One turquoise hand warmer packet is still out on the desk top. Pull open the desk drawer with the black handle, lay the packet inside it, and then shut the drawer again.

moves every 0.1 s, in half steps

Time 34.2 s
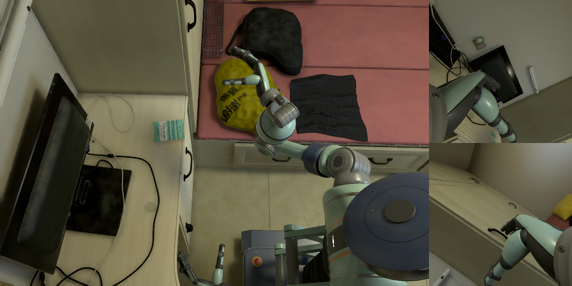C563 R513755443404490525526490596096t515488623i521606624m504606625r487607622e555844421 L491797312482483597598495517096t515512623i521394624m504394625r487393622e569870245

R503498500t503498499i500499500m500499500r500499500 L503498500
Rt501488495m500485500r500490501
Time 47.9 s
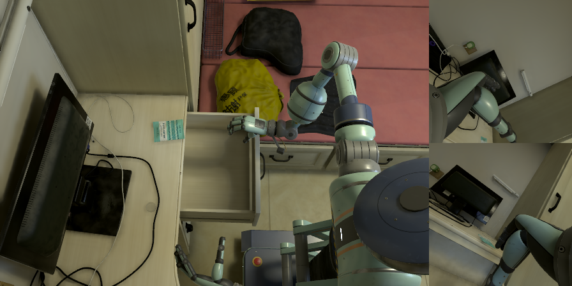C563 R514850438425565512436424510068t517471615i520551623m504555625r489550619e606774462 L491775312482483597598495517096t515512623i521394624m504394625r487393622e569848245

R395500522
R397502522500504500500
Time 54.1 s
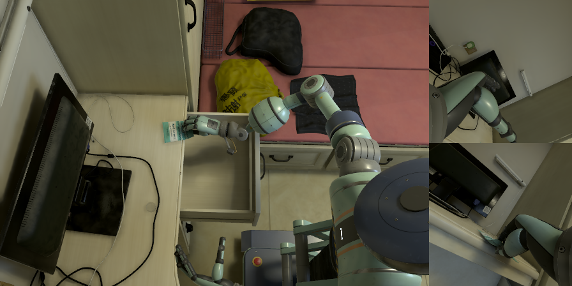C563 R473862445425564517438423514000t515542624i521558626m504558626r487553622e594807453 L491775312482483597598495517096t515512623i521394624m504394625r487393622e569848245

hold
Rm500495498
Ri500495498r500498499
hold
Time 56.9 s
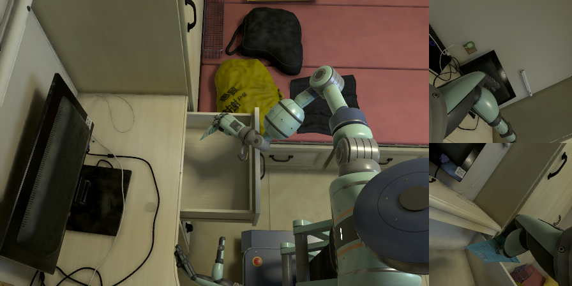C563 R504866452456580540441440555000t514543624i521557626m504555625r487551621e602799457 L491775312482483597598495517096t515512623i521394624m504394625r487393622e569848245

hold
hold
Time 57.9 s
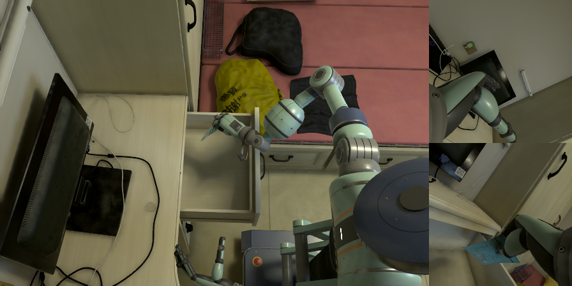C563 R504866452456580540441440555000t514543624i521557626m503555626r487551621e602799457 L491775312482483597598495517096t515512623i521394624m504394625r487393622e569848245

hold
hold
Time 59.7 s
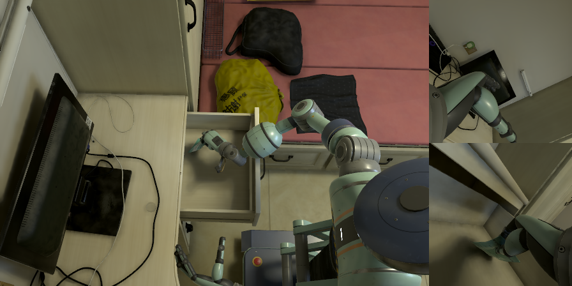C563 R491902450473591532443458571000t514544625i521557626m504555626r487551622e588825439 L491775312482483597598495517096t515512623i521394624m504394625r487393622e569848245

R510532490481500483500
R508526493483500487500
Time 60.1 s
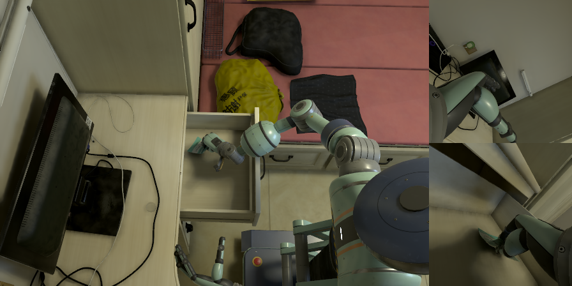C563 R493909448483597520439474575000t514543624i521557625m504555626r487551622e587825439 L491775312482483597598495517096t515512623i521394624m504394625r487393622e569848245

hold
hold
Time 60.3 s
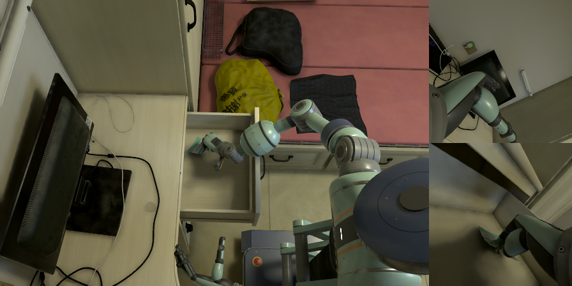C563 R493909448485597519439476575000t514543624i521557625m504555626r487551622e587825439 L491775312482483597598495517096t515512623i521394624m504394625r487393622e569848245

hold
hold
hold
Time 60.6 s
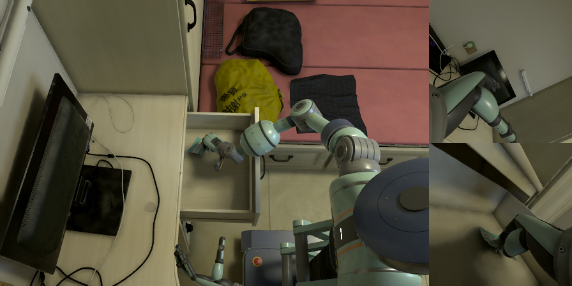C563 R493909448484597519439476575000t514543624i521557625m504555626r487551622e587825439 L491775312482483597598495517096t515512623i521394624m504394625r487393622e569848245

hold
hold
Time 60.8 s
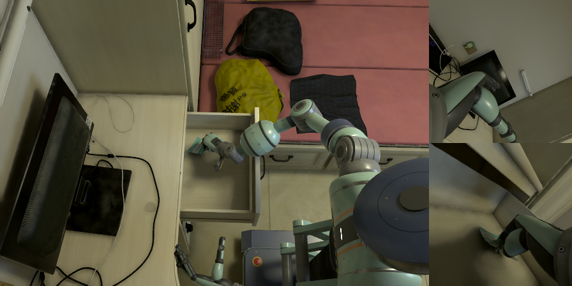C563 R493909448484597519439476575000t514543624i521557625m504555626r487551622e587825439 L491775312482483597598495517096t515512623i521394624m504394625r487393622e569848245

R506498499t501504498i500498499m500499499r500501500
R507498498t501488502i501511502m500513502r499515503
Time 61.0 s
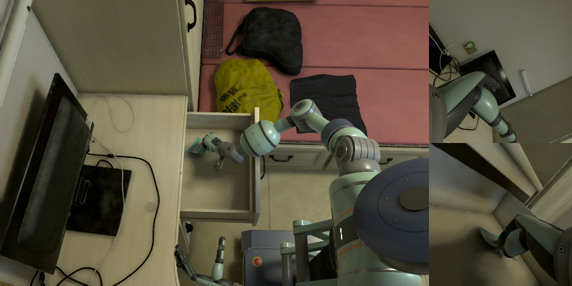C563 R493909448485597519439476575000t514543624i521558625m504556626r487553622e587825439 L491775312482483597598495517096t515512623i521394624m504394625r487393622e569848245

R506498495t501467502i501528502m500527502r499534502
R506498495t501459500i500533500m500536499r499536500
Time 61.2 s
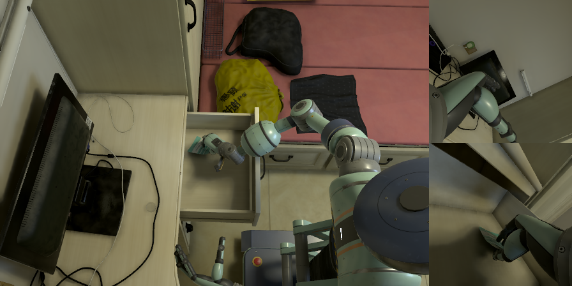C563 R494909447484597519439475575039t515522627i522577628m504575628r486576625e587825439 L491775312482483597598495517096t515512623i521394624m504394625r487393622e569848245

R508498493t500469498i500525498r502524498
R508498493r502512497
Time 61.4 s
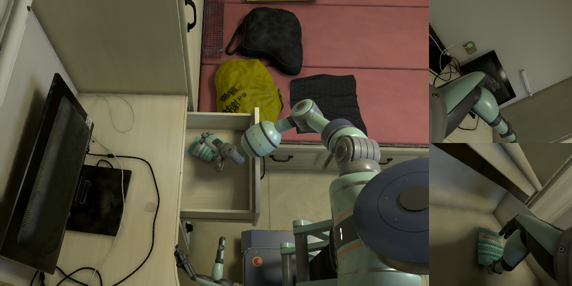C563 R494909447485597519439476575075t515502625i521592626m504592626r487590623e588825439 L491775312482483597598495517096t515512623i521394624m504394625r487393622e569848245

R506498495i500504499r501506498
R508496496
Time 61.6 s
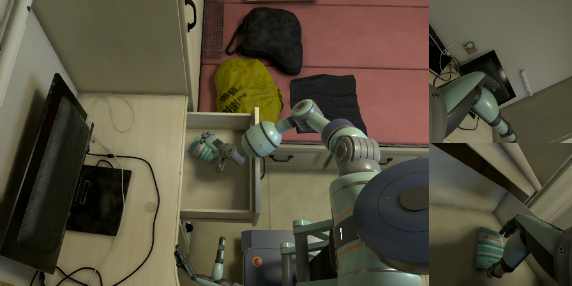C563 R495909446484597519439476575080t515500624i521594625m503594625r488594621e588825439 L491775312482483597598495517096t515512623i521394624m504394625r487393622e569848245

R513478500
R518456503e501476518
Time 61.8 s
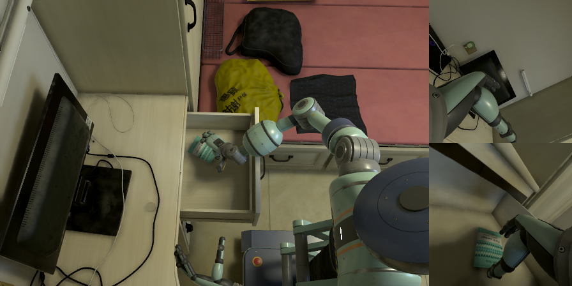C563 R496906446484597519439475575080t515499624i521594625m504594625r487595621e589824441 L491775312482483597598495517096t515512623i521394624m504394625r487393622e569848245

R525432507e508460532
R531416509502498501500e516450538
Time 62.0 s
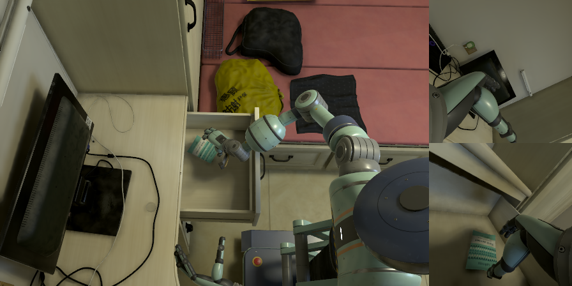C563 R499898447484597519439475575080t515499624i521594625m504594625r487595621e591819445 L491775312482483597598495517096t515512623i521394624m504394625r487393622e569848245

R538410506505492504500e524444541
R543410500505488506500e528438539
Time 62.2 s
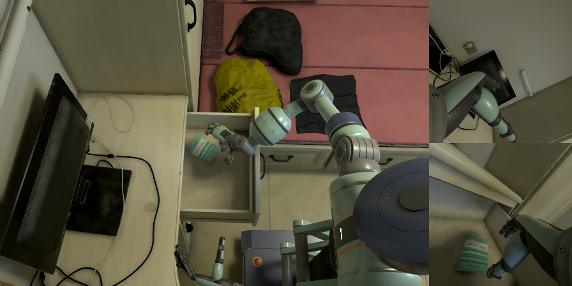C563 R503888448482596521437472572080t515499624i521594625m504594625r487595621e595811451 L491775312482483597598495517096t515512623i521394624m504394625r487393622e569848245

R548410497508484509500e529430538
R548410497511480511500
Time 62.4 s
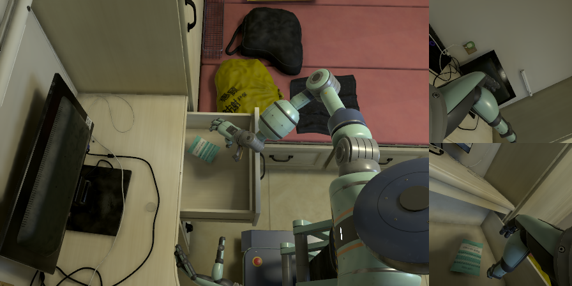C563 R508878447477595523433467567080t515499624i521594625m504594625r487595621e599802455 L491775312482483597598495517096t515512623i521394624m504394625r487393622e569848245

R548416494511480511500
R544424496510482510500
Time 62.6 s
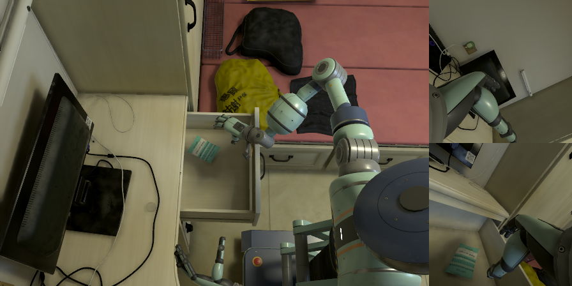C563 R512869447471592525430462560080t515499624i521594625m504594625r487595621e603791459 L491775312482483597598495517096t515512623i521394624m504394625r487393622e569848245

R535442497507486508500
R524460498504490505500
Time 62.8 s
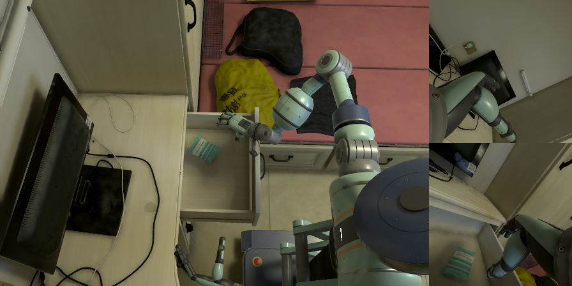C563 R515864446467591525428459556080t515499624i521594625m504594625r487595621e604782461 L491775312482483597598495517096t515512623i521394624m504394625r487393622e569848245

R513480500
R507494500500498500500
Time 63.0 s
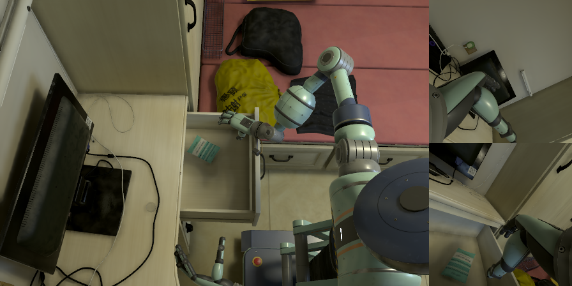C563 R516862446466591525428458555080t515499624i521594625m504594625r487595621e605779461 L491775312482483597598495517096t515512623i521394624m504394625r487393622e569848245

hold
hold
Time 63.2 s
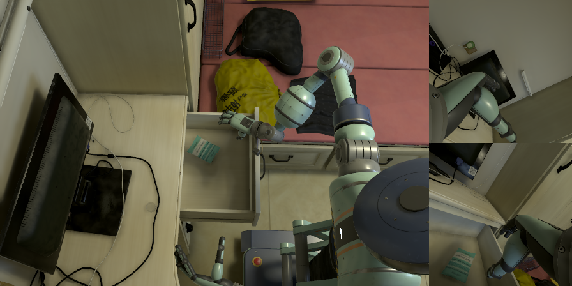C563 R516862446466591525427458554080t515499624i521594625m504594625r487595621e605778461 L491775312482483597598495517096t515512623i521394624m504394625r487393622e569848245

R528496494504494505500t500502500i500498500m500498500r500497500
R555492487505488509500t500505500i500495500m500495500r500494500
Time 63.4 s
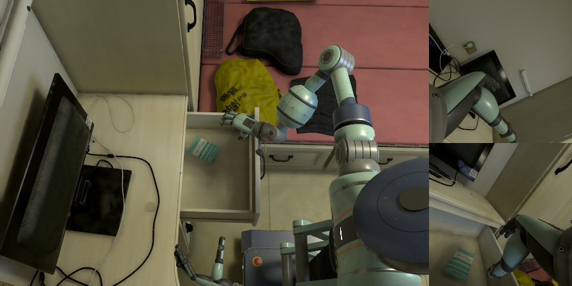C563 R519862445463590525427456551078t515500624i521593625m504593625r487593621e605777461 L491775312482483597598495517096t515512623i521394624m504394625r487393622e569848245

R582490482507482513500t500508500i500492500m500492500r500491500
R598490477508478516500t500510500i500490500m500490500r500490500
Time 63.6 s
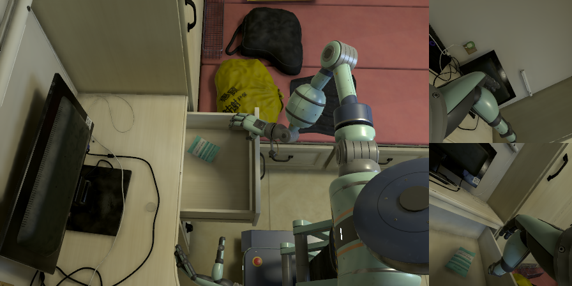C563 R528860443457587525425450544067t515505624i521588625m504588625r487587621e606771462 L491775312482483597598495517096t515512623i521394624m504394625r487393622e569848245

R608490474509476517500t500511500i500490500m500489500r500489500
R608492474508476519500t500511500i500489500m500489500r500489500
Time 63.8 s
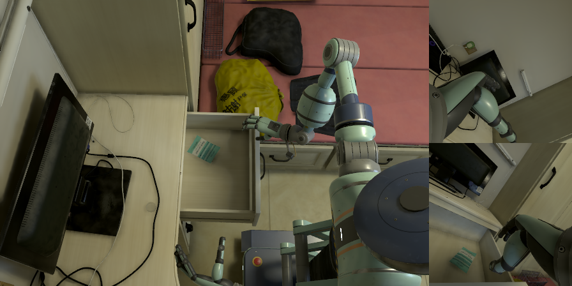C563 R540859440449583523425444535053t515512624i521581625m504581625r487580621e606767462 L491775312482483597598495517096t515512623i521394624m504394625r487393622e569848245

R604500476507474520500t500510500i500489500m500489500r500489500
R597514481509472522500t500510500i500489500m500489500r500490500
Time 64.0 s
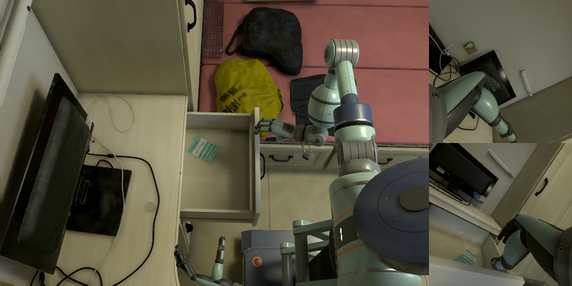C563 R550859437440578520427437526040t515519624i521573625m504573625r487573621e607767462 L491775312482483597598495517096t515512623i521394624m504394625r487393622e569848245

R584530486509472522500t500510500i500489500m500489500r500490500
R573546488506472522500t500510500i500489500m500489500r500489500
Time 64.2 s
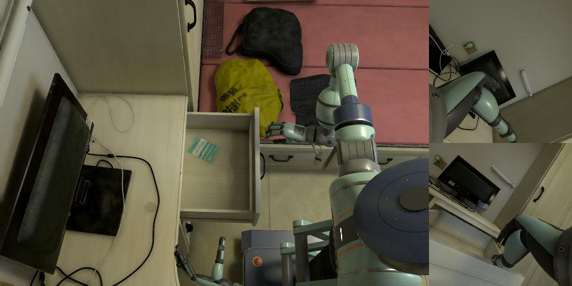C563 R558863436432572515430431516027t515525625i521567626m504566625r487567621e609772462 L491775312482483597598495517096t515512623i521394624m504394625r487393622e569848245

R556566490504474521500t500510500i500494500m500495500r500496500
R539584492504478518500t500504500i500495500m500496500r500496500
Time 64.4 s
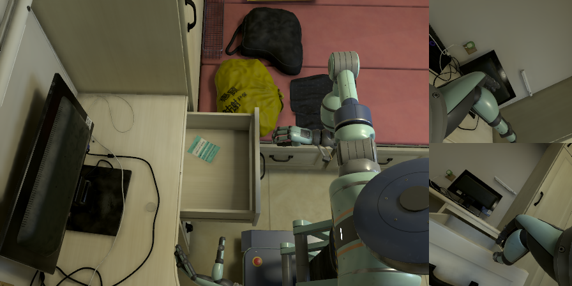C563 R563870434426567509434425508017t515531625i521562626m504562625r487563621e612781461 L491775312482483597598495517096t515512623i521394624m504394625r487393622e569848245

R514592495503486510500t500504500i500498500
R488586499t501505498i500495499m501497499
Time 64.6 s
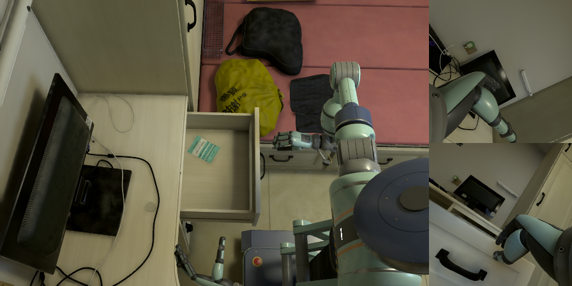C563 R564881434424564506436423505014t515532625i521560626m504561625r487561621e616792459 L491775312482483597598495517096t515512623i521394624m504394625r487393622e569848245

R469562501500500500500t500501500i500499500m500499500
R458534503t499500500i500501500
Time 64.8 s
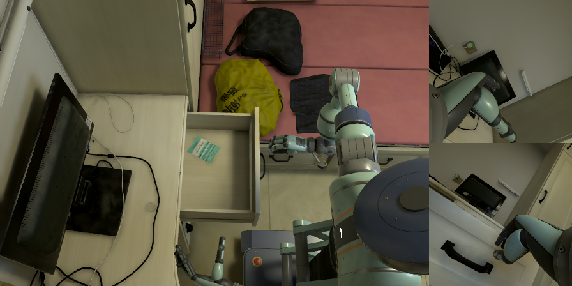C563 R559886434423564506436423505011t515534624i521559625m504560625r487561621e617799456 L491775312482483597598495517096t515512623i521394624m504394625r487393622e568848245

R453514502t500499501
R450502502
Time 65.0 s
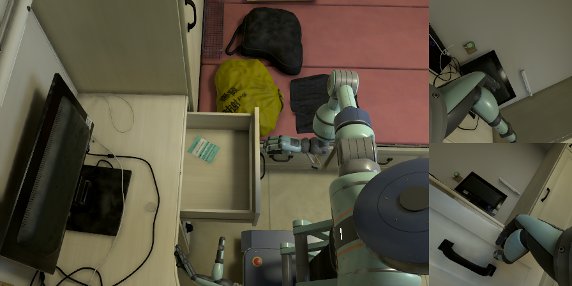C563 R554888434424564506436423505012t515533624i521560625m504560625r487561621e616801456 L491775312482483597598495517096t515512623i521394624m504394625r487393622e569848245

R439498501
R425498503
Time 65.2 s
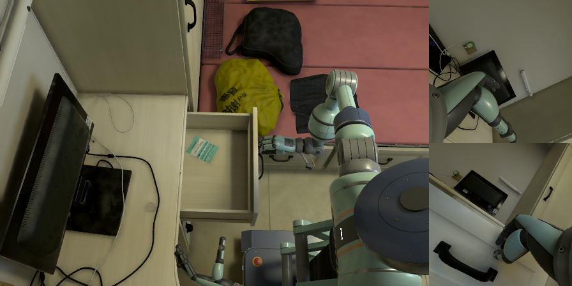C563 R547887434424564506436423505010t515533625i521560625m504557624r487561621e615801456 L491775312482483597598495517096t515512623i521394624m504394625r487393622e569848245

R409500503m500504501
R402500503m500505502
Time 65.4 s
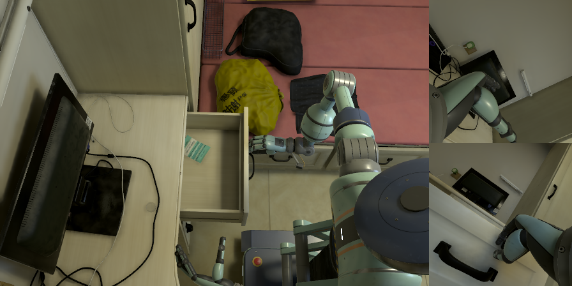C563 R537888435424564506436423506011t515533625i521560625m504557624r487561621e613802456 L491775312482483597598495517096t515512623i521394624m504394625r487393622e569848245

R401498505m501505502
R402498503m501505502
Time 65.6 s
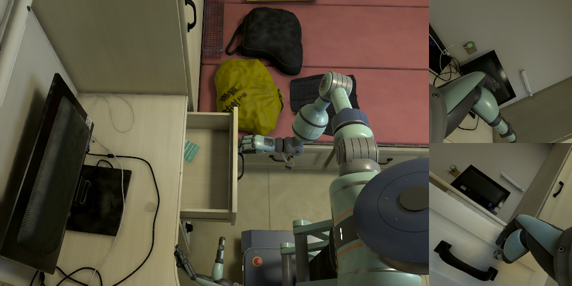C563 R526888435424564506436423506011t515533625i521560625m504558625r487561621e610804455 L491775312482483597598495517096t515512623i521394624m504394625r487393622e569848245

R402498503500498500500m500505502e460528487
R402498503m500506502
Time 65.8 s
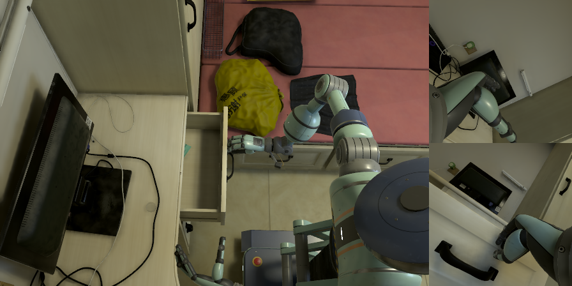C563 R516888436424564506436423505011t515533625i521560625m504558625r487561621e607806454 L491775312482483597598495517096t515512623i521394624m504394625r487393622e569848245

R402498503
R402498503m500506502
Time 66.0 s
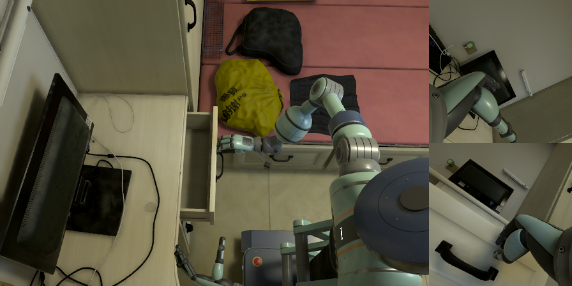C563 R505888436424564506436423506012t515533625i521560625m504559625r487561621e603809452 L491775312482483597598495517096t515512623i521394624m504394625r487393622e569848245

R402498503m500506502
R405498503
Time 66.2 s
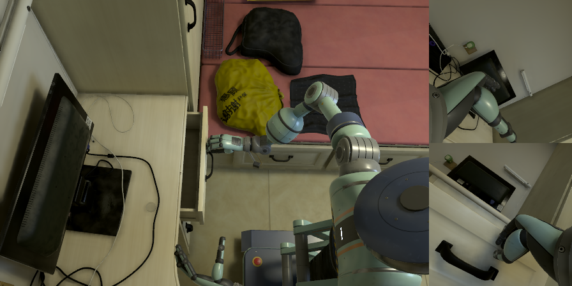C563 R494888436424564506436423506012t515533625i521560625m504560625r487561621e599813450 L491775312482483597598495517096t515512623i521394624m504394625r487393622e569848245

R413498501
R423496502
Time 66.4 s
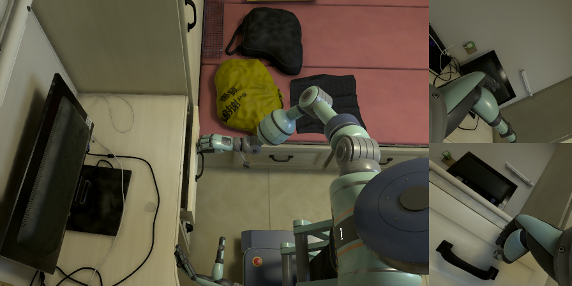C563 R485888437424564506436423506012t515533625i521560625m504561626r487561621e594816447 L491775312482483597598495517096t515512623i521394624m504394625r487393622e569848245

R446498501
R464498500m499504501
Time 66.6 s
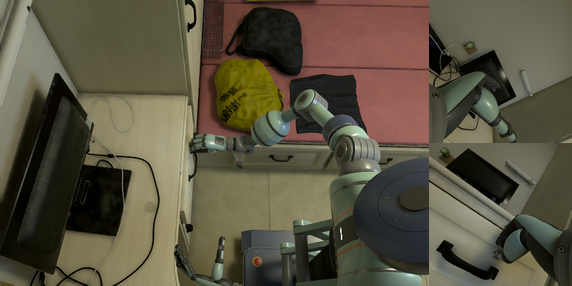C563 R479888437424564506436423506014t515533625i521560625m504563626r487561621e591818445 L491775312482483597598495517096t515512623i521394624m504394625r487393622e569848245

R474498501
R477498500m500499499
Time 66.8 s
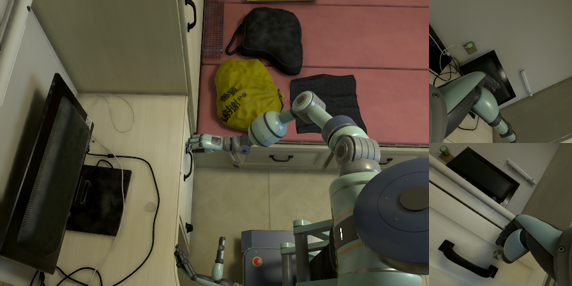C563 R476888437424564506436423506014t515533625i521560625m503565627r487561621e589819444 L491775312482483597598495517096t515512623i521394624m504394625r487393622e569848245

R479498501m500497499
R480498500m500496499
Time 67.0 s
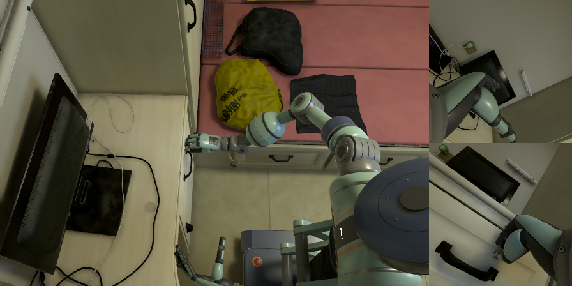C563 R474887437423564506436423506011t515533625i521560625m504558624r487561621e587820443 L491775312482483597598495517096t515512623i521394624m504394625r487393622e569848245

R486500499m500501501
hold
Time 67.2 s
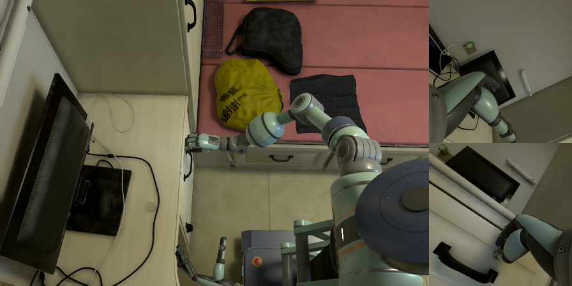C563 R474887437423564506437423506008t515533625i521558625m504555623r487561621e587820443 L491775312482482597598495517096t515512623i521394624m504394625r487393622e569848245

Rm500507503
Ri500503501m500508504
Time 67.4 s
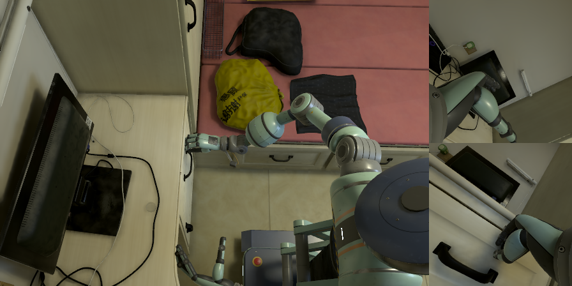C563 R474887437423564506437423506008t515533625i521558625m504554623r487561621e587820443 L491775312482483597598495517096t515512623i521394624m504394625r487393622e569848245

R497502498t500499500i500505501m500511504r500501500
R515498497t500495500i500509501m500516504r500505500
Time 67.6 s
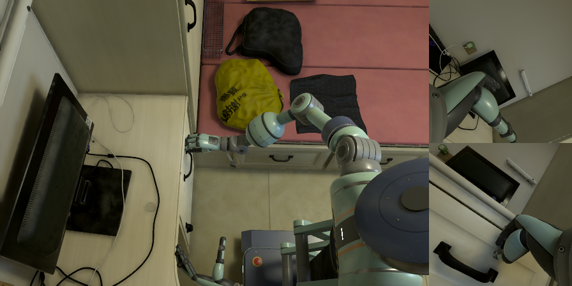C563 R474887437423564506436423506011t515533625i521561625m504557624r487561621e587820443 L491775312482483597598495517096t515512623i521394624m504394625r487393622e569848245

R538490496t500492500i500513501m500521503r500508500
R564482499t500490500i500511500m500521501r500510500
